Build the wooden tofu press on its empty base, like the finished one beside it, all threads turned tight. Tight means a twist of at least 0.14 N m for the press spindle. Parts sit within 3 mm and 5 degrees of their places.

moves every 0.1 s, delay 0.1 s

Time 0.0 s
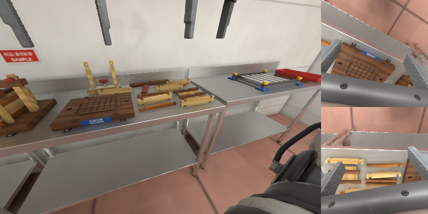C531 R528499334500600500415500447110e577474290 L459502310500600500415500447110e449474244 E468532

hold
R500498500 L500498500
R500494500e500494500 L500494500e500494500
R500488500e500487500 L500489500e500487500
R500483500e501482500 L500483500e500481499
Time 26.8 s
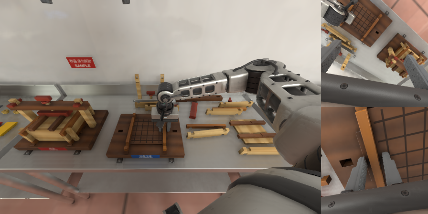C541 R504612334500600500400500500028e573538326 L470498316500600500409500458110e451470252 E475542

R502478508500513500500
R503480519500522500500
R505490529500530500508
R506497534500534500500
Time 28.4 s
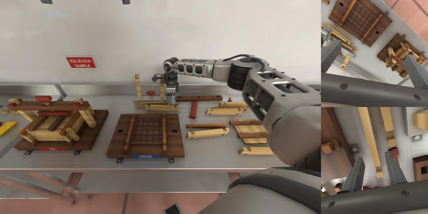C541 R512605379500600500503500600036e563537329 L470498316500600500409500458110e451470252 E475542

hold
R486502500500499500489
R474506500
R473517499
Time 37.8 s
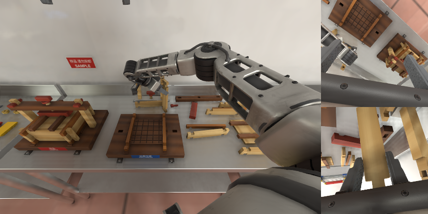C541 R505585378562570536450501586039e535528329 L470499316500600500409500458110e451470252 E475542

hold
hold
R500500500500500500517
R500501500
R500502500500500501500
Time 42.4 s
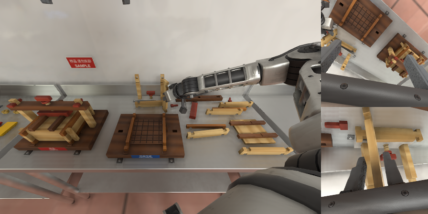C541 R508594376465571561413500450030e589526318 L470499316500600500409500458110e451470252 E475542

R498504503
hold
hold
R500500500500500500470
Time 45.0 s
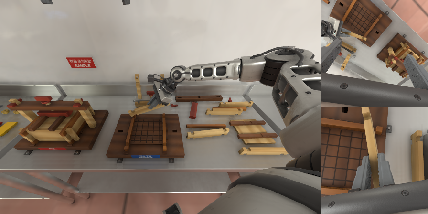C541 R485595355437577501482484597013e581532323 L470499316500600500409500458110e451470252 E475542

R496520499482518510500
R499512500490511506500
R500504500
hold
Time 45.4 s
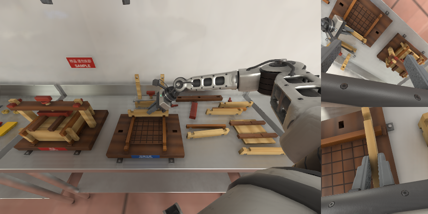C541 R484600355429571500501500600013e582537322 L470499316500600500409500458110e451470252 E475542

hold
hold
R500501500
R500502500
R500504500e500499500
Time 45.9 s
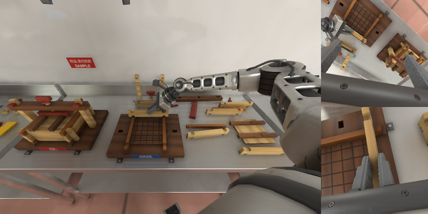C541 R484601355429571500500500600013e582537322 L470499316500600500409500458110e451470252 E475542

R500505500e498499501
R500505500
R500506500
R500506500
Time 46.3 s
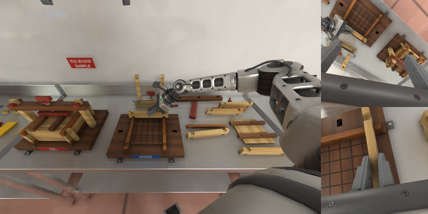C541 R484604355430571500500500600013e581538323 L470499316500600500409500458110e451470252 E475542

R500506500
R500506499
R500506499
R500505500
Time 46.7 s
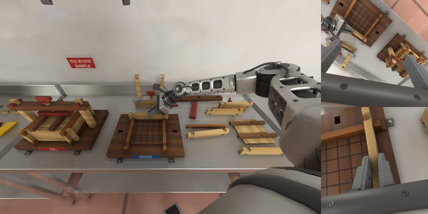C541 R484606354429571500500500600013e581539323 L470499316500600500409500458110e451470252 E475542

R500504500
R500503500
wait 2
R500500500
hold
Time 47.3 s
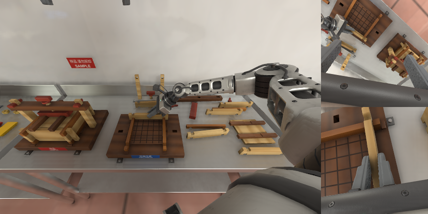C541 R484607355429571500500500600013e581539323 L470499316500600500409500458110e451470252 E475542

hold
hold
R500500500500500500515
hold
hold
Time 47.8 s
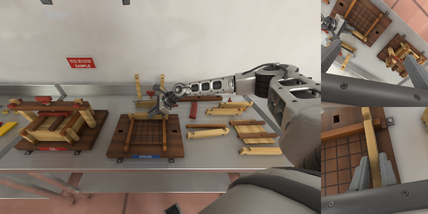C541 R484607354429571500500500600028e581540323 L470499316500600500409500458110e451470252 E475542

hold
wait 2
R500483500
R505468499500500499500
R523472493500500496500
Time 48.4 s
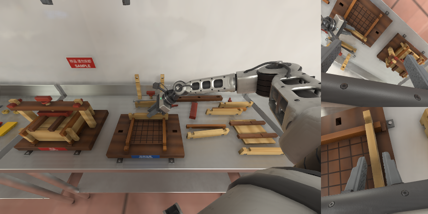C541 R484600354430571500500500600028e583536322 L470499316500600500409500458110e451470252 E475542

R543487486500500493508
R553497483500500491500
R555503482500500491500
R555505481499500491500
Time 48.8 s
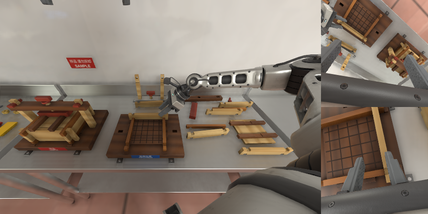C541 R505597348438579501501499600036e598532312 L470499316500600500409500458110e451470252 E475542

R556505481499500491500
R556505482500499491500
R556505482500499490500
R556505482500500490500
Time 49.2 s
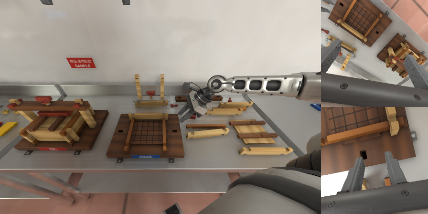C541 R529599340449586501501500600036e611532296 L470499316500600500409500458110e451470252 E475542

R556505482500500491500
R557504482499499491500
R557504482499499491500e515505458
R556504482500500491500e512507458
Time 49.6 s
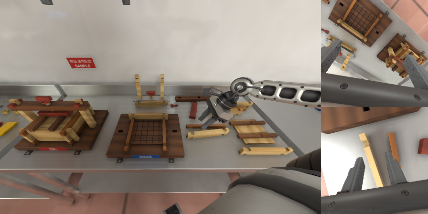C541 R553600332461592500500500600036e620534278 L470499316500600500409500458110e451470252 E475542

R555504483500500491500e510506458
R556504482499500490500
R556504483499500490500
R556504483500500490500
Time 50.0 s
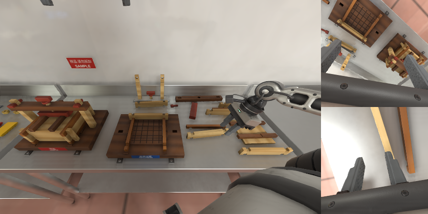C541 R577602324474597500500500600036e623535261 L470499316500600500409500458110e451470252 E475542

R556504482500500491500e501498465
R556504482500500491500e499499469
R556503482500500491500e498497472
R556503483500500491500e497496477
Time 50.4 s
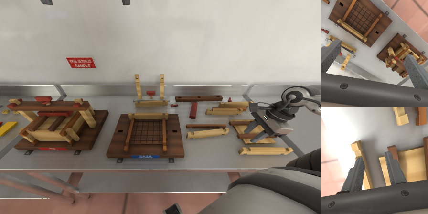C541 R601604316487599500500500600036e623534247 L470499316500600500409500458110e451470252 E475542

R555503483500500491500e497496480
R549503484499500492500e497496483
R540502487500500493500
R523501493500500495500
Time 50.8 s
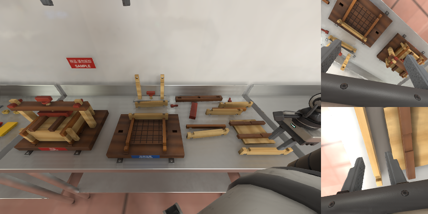C541 R622605310498600500500500600036e621533240 L470499316500600500409500458110e451470251 E475542

R508501497
hold
hold
R486502500500500500494
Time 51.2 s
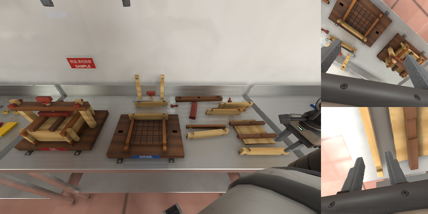C541 R624605309500600500500500600036e621532239 L470499316500600500409500458110e451470251 E475542

R473507500
R473516500e501504505
R482524501e501508509
R491524500
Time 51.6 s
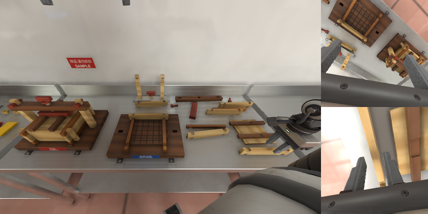C541 R614611309500600500500500600030e622533241 L470499316500600500409500458110e451470252 E475542

R497518500
R500509500
hold
R500500500
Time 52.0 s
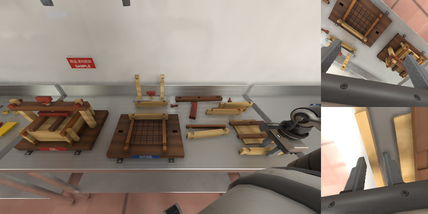C541 R614616309500600500500500600030e622534243 L470499316500600500409500458110e451470252 E475542

R500500500500499500470
hold
R500500500500500500500
hold
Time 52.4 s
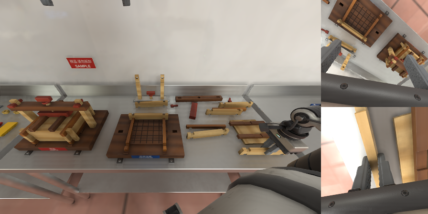C541 R614616309500600500500500600013e622534243 L470499316500600500409500458110e451470252 E475542

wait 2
R492490502
R481481504
R466482507e501501509
R455488510
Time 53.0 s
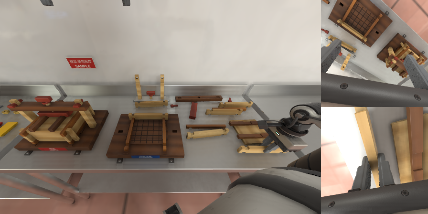C541 R608612310500600500500500600013e622533244 L470499316500600500409500458110e451470252 E475542

R449491512
R448492511
R448493510e500505537
R448493508
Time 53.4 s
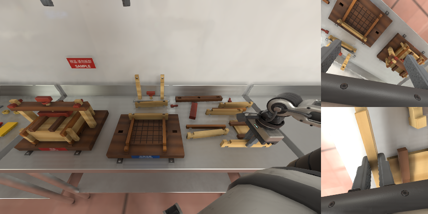C541 R587608315501600500500500600013e623534258 L470499316500600500409500458110e451470252 E475542

R448492508
R448492507
R447492506
R447492505
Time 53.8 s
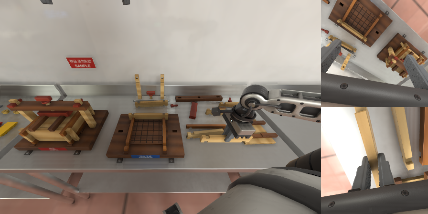C541 R564604318501600500500500600013e619533279 L470499316500600500409500458110e451470252 E475542

R448492504
R448492503
R447492501e465494552
R447492500e460492548
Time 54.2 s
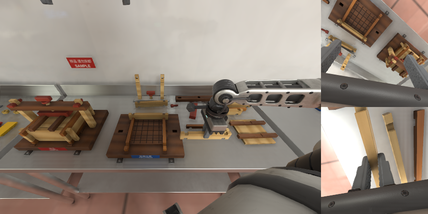C541 R541601320501600500500500600013e607531303 L470499316500600500409500458110e451470252 E475542

R447493498e455491544
R447493496
R448492494
R448492492
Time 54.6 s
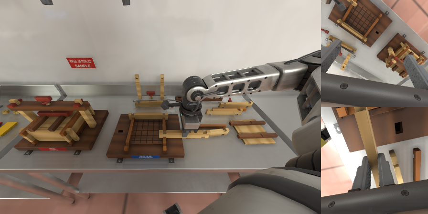C541 R519597319501600500500500600013e586528320 L470499316500600500409500458110e451470252 E475542

R448492492
R448493492e445494519
R448499492
R451506493
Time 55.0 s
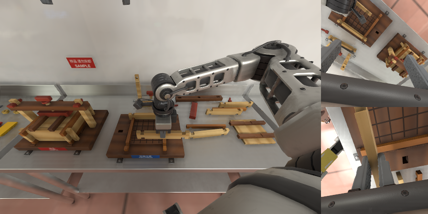C541 R496595315501600500500500600013e563527329 L470499316500600500409500458110e451470252 E475542

R466516495
R483522497
R495517499
hold
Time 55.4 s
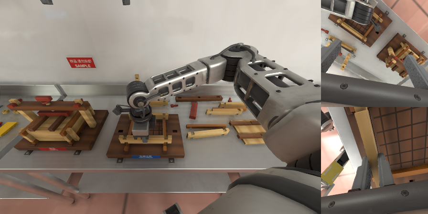C541 R484602313501600500500500600013e552531330 L470499316500600500409500458110e451470252 E475542

hold
hold
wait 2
R500501500
R499503500
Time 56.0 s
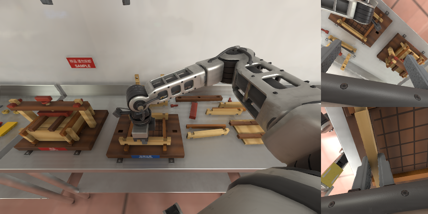C541 R484602314500600500500500600013e552531330 L470499316500600500409500458110e451470252 E475542

R499505500
R500505500
R500505500
R500506500
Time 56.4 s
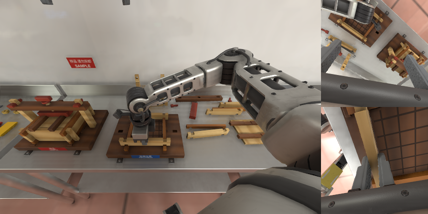C541 R483604314500600500500500600013e551532330 L470499316500600500409500458110e451470252 E475542

R500506500
R500506500
R500505500
R500505500
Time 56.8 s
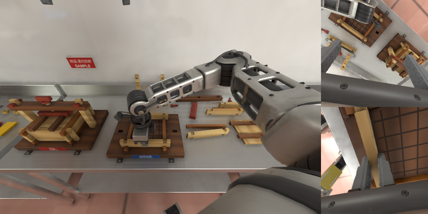C541 R483607314500600500500500600013e551534330 L470499316500600500409500458110e451470252 E475542

R500505500
R500505500
hold
hold
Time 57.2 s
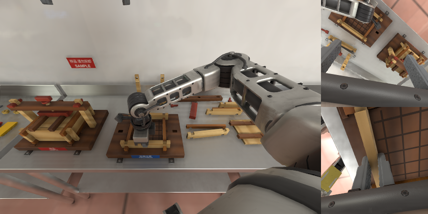C541 R483609314500600500500500600013e551535330 L470499316500600500409500458110e451470252 E475542

R500500500
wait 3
R500500500500500500515
hold
hold
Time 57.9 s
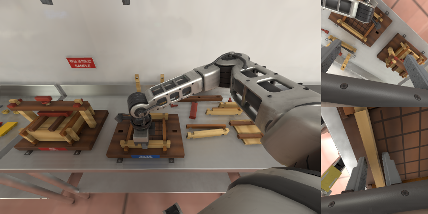C541 R483609314500600500500500600028e551535330 L470499316500600500409500458110e451470252 E475542

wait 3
R500494500
R500487500
R500482500
R500480500
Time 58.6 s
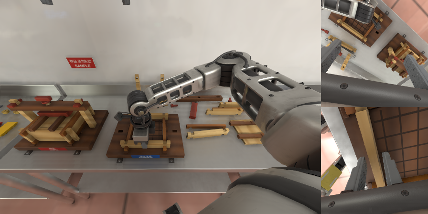C541 R483605314500600500500500600028e552532330 L470499316500600500409500458110e451470252 E475542

R500476500
R500475500
R500484500
hold
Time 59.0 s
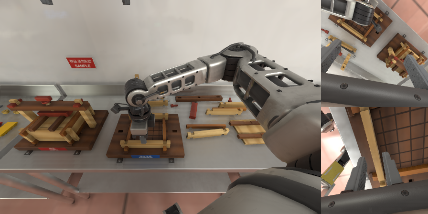C541 R483595314500600500500500600028e553528330 L470499316500600500409500458110e451470252 E475542

hold
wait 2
B500500501
B500500509
B500500525
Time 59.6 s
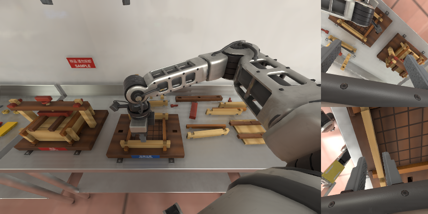C541 R483595314500600500500500600028e552528331 L470499316500600500409500458110e451470251 E475542

B500500542
L498500499 B500500556
R499500499 B500500564
R499500500500499500500 B500500567
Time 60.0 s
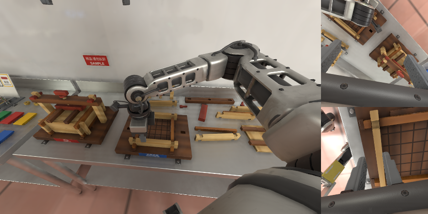C541 R483595314500600500500500600028e550528331 L470499316500600500409500458110e450470250 E475542

R499500500 B500500564
B500500556
B500500543
R501500500 B500500527
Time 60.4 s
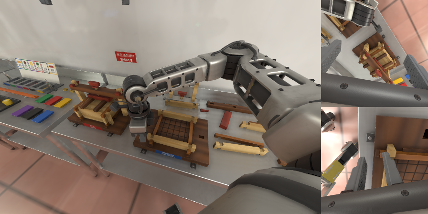C541 R483595313500600500499500600028e551528331 L470499316500600500409500458110e451470251 E475542

L501500501
R502500501500501500500
hold
hold
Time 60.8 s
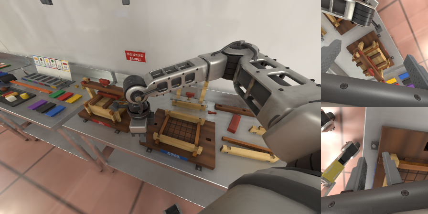C541 R483595314500600500500500600028e552528330 L470499316500600500409500458110e451470252 E475542

L500500500
hold
hold
hold
R510500512500501500508
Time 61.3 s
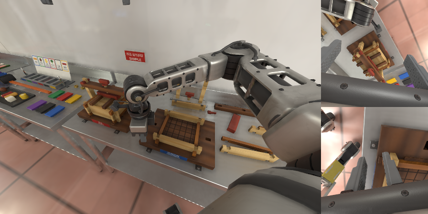C541 R483595314500600500500500600028e552528330 L470499316500600500409500458110e451470252 E475542

R521500525500503500500
R529499535500504500500
R532499538500504500500
R533499539500504500500
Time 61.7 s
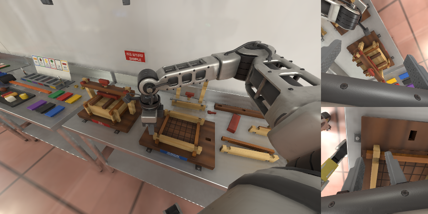C541 R494595327500600500505500600036e566528328 L470499316500600500409500458110e451470252 E475542

R534499539500504500500
R533499540500504500500
R533500540500504500500
R533500539500504500500e519499492
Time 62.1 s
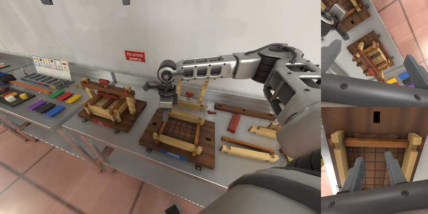C541 R509594344500600499511501599036e578529325 L470499316500600500409500458110e451470252 E475542

R533499539501504500500e515497493
R533498540501504500500
R533499540500505500500
R533499539500505500500
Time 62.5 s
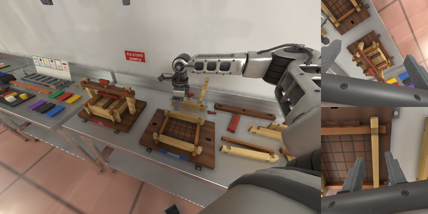C541 R523594361499600499517501598036e583529322 L470499316500600500409500458110e451470252 E475542

R532499539501504500500
R533499539501504500500
R532500539500504500500
R528500535500504500500
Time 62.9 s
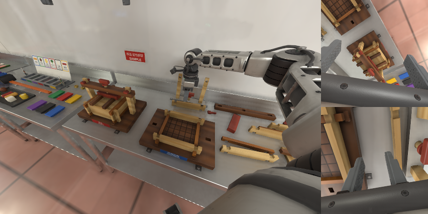C541 R538594378499600499523501597036e583530322 L470499316500600500409500458110e451470252 E475542

R523499528501503499500
R513499515
R504500505
R500500501500500500500
